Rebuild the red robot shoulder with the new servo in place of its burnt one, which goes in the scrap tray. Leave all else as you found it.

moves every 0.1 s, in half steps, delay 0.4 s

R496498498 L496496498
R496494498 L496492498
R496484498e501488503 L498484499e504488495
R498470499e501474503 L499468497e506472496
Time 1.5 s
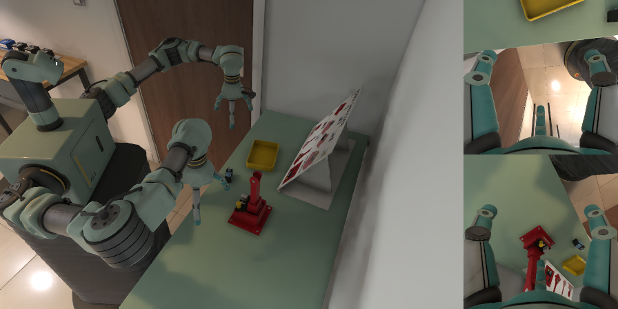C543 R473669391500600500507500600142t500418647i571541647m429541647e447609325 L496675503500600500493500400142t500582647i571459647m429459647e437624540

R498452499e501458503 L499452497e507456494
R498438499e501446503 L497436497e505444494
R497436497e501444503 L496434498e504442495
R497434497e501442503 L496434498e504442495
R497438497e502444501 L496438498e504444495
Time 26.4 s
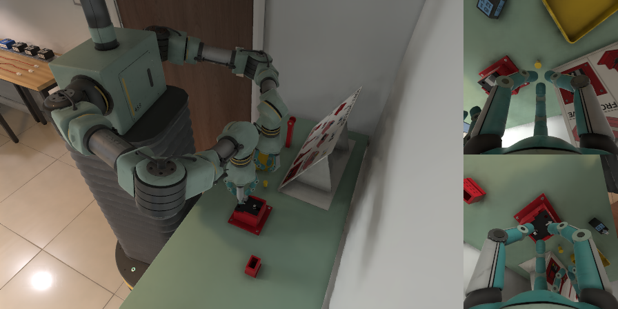C543 R502681404500600500504500600028t500478647i519511647m481511646e462603347 L526682438499600498545502589015t500516646i513493646m487493646e519625508

hold
hold
hold
hold
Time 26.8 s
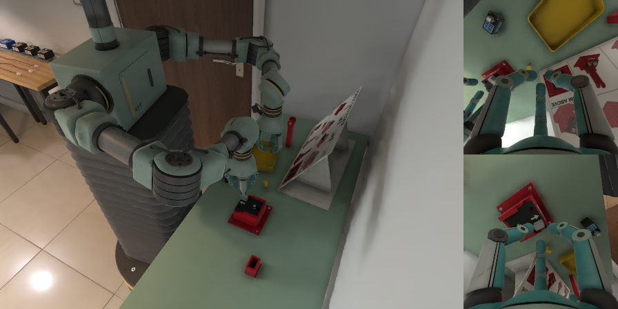C543 R503685413500600499496501600028t500478647i519511647m481511646e468606355 L528673448500600499545501589017t500517647i514492646m486492647e520616518

hold
hold
R498498499 L496498498
hold
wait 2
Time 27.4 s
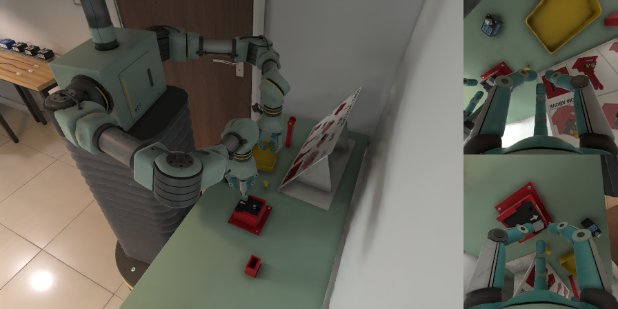C543 R503686413500600500495500600028t500478647i519511647m481511646e468607355 L529673449500600500545500589017t500517647i514492646m486492647e520616519

hold
R500512500
R503528499
R504542500
R504546500t500504500i496498500m504498500
R502540501t500505500i496497500
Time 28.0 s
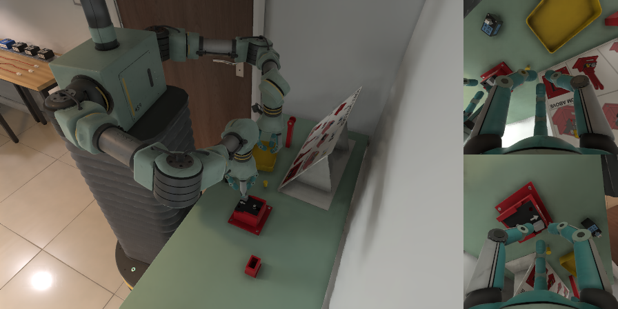C543 R503686413500600500495500600028t500478647i519511647m481511646e468607355 L528673449500600500545500589017t500517647i514492646m486492647e520616519

R500530500t500505500i495497500m504498500
R497516501t500505500i495497500m504498500
Rt500505500i495497500m504498500
Rt500501500i495497500m504497500
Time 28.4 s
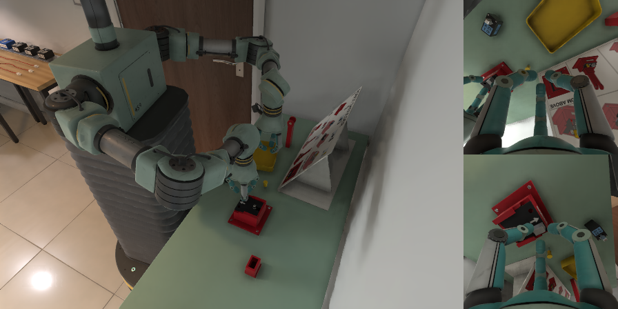C543 R504690413500600500495500600028t500478647i519511647m481511646e469611356 L528673449500600500545500589017t500517647i514492646m486492647e520616519

R497500501t500502499i497498499m502498499
Rt500506497i494497496m507496496
R496500500t500509496i490495494m511494494 L498498499
R487498505t500510495i490494493m511494493
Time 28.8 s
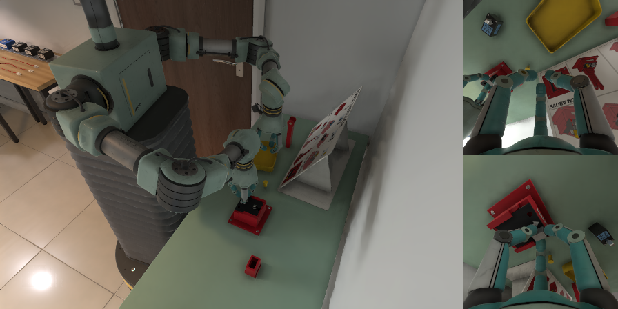C543 R504695413500600500496500600015t500485647i513508647m486508647e469614356 L528673449500600500545500589017t500517647i514492646m486492647e520616519

R475498511i490494494m510494494
R461498520m510493494
R448496527t500508496
R440496530 L494498493
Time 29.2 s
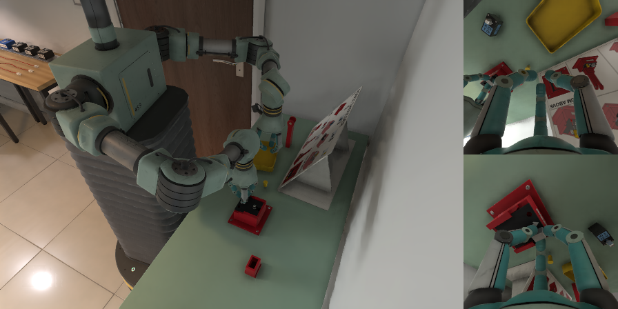C543 R504696413500600500495500600013t500485647i511507646m487508647e469614356 L528673449500600500545500589017t500517647i514492646m486492647e520616519

R440492530 L491502485
R449476521 L487506470
R461458504 L483512455
R468442468 L478516436
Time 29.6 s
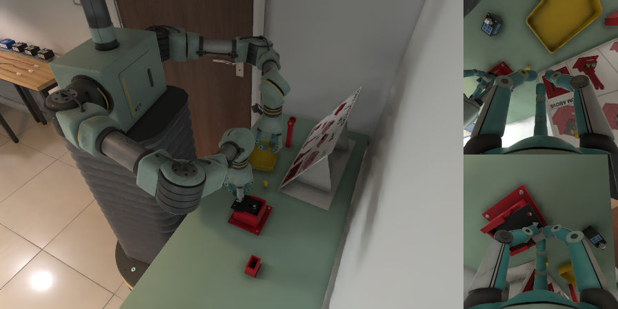C543 R501696414500600500495500600012t500486646i511506646m487508646e468614356 L528673449500600500545500589017t500517647i514492646m486492647e520616519

R468436429e452444435 L471522422
R466436395 L467524411
R464440374 L465526406
R463442367 L464526405
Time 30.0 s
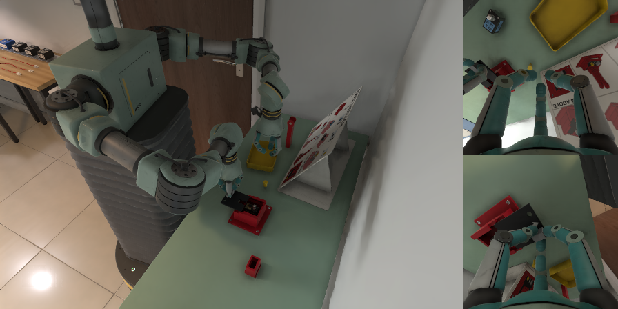C543 R492693419500600500495500600012t500486646i511506646m487508646e468614356 L527674446500600500545500589017t500517647i514492646m486492647e520617515

R462444365 L465526406
R462444365 L465526406
R463446367 L466526408500502500500
R464454374 L467528413
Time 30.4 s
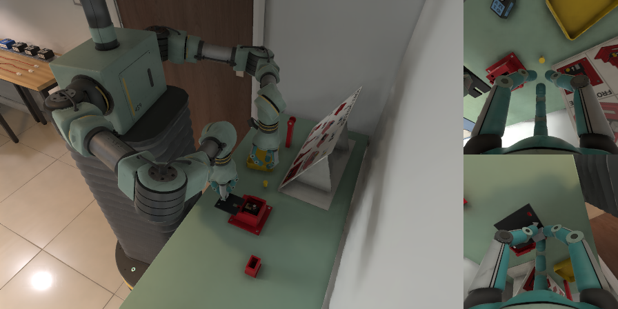C543 R487684406500600500495500600012t500486646i511506646m487508646e459606344 L523678433500600500545500589017t500517647i514492646m486492647e520620503

R468464389i491495495m510492494 L470528419
R476484417e430486471 L476530432
R484500447e459496484 L482530448
R492508474e482500492 L488528468
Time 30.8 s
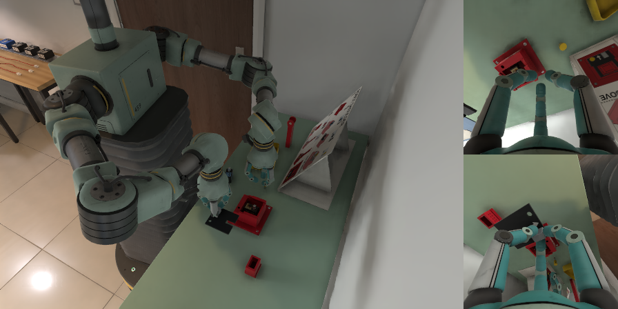C543 R482676384500600500495500600012t500486646i511506646m487508646e441599330 L518683418500600500546500589017t500517647i514492646m486492647e516623488

R497506492 L493524486
hold
L497506501
hold
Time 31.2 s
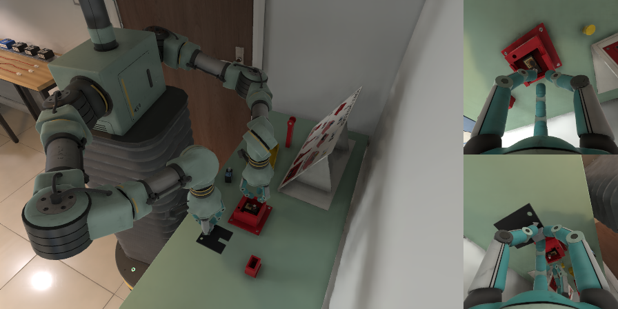C543 R478672369500600500495500600012t500486646i511506646m487507646e427596324 L515688406499600501546499589017t500517647i514492646m486492647e512625476

hold
hold
hold
L498498504
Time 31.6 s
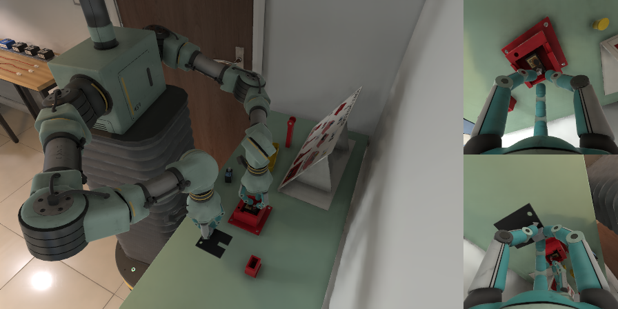C543 R478673368500600500495500600012t500486646i511506646m487507646e426596323 L514691404500600501546500589017t500517647i514492646m486492647e510627474

hold
R500496504 L499498506
Rt500509496i492495496
R500496504
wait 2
L494512504
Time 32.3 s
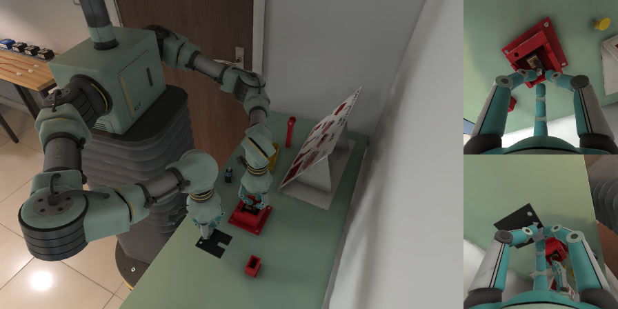C543 R478673368500600500495500600012t500486646i511506646m487507646e426596323 L514691404500600500546500589017t500517647i514492646m486492647e510627474

L492526503498498499500t500496500i497501500m504502500
L492534503t500495500i496502500
L495528502t500495500m505503500
L497518503t500495500i496502500m505503500
Lt500495500i496502500m501500500
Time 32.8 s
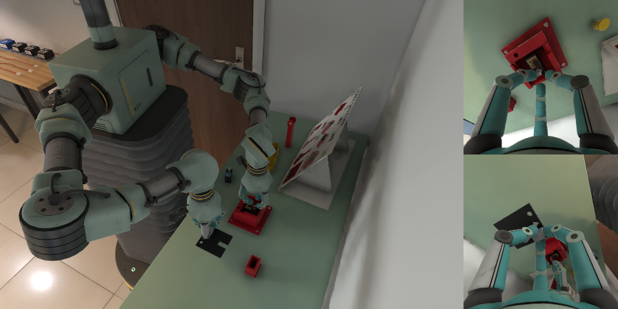C543 R478673368500600500495500600012t500486646i511506646m487507646e427596323 L514692404500600500546500589017t500517647i514492646m486492647e510627474

L498502504t500495500i501500500
Lt500499500i499500500m503501499
Lt500498498i494503497m508504496
L499496502t500495496i489506494m512507493
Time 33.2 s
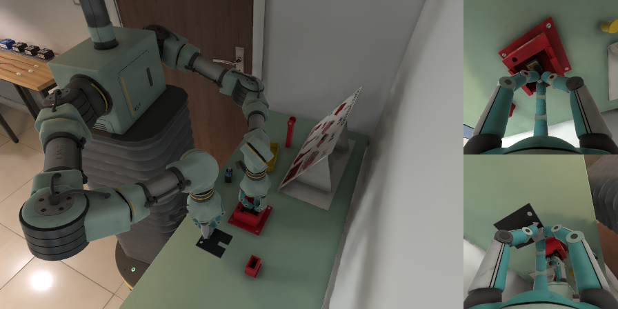C543 R478673368500600500495500600012t500486646i511506646m487507646e427596323 L513696404500600500545500589008t500511647i511494647m489494647e509631474

L499486502t500495497i491505495m511505495
L498470504i491503495
L498450504
L500434509
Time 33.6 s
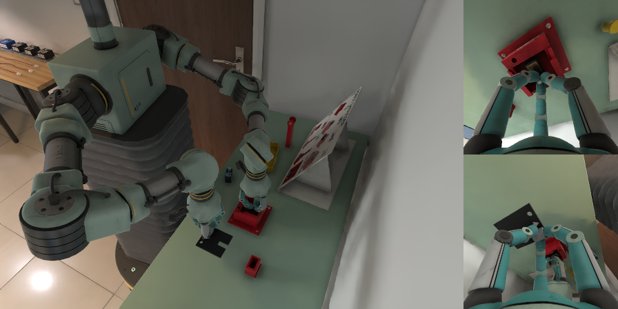C543 R478673368500600500495500600012t500486646i511506646m487507646e427596323 L513697404500600500545500589005t500508646i510495647m489495647e509631474

L505416528t500494497i490503495m511504494
Rt499510495i493495496m510491494 L510408555i489504495m512505494
L516420591t500493497i488505494m513506493
L524444618
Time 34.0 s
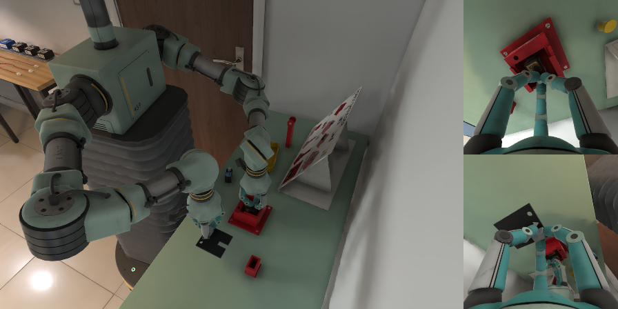C543 R478673368500600500495500600012t500486646i511506646m487507646e427596323 L513693404500600500545500589004t500508646i509496646m490496647e510629475

L529472636i488505493e536494626
L530494643
L531510645
L531520645
